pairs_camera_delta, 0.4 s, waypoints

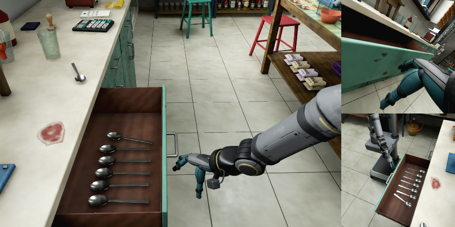R 45 180 731, -30 79 53, -57 -60 56, 81, tips 13 -10 103, 18 89 104, 3 90 105. Camera 653, 0 -80 -60

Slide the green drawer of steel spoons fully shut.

position x=-2 y=+2 z=+1 rotation rx=+0.2 ry=-0.4 rz=-0.2
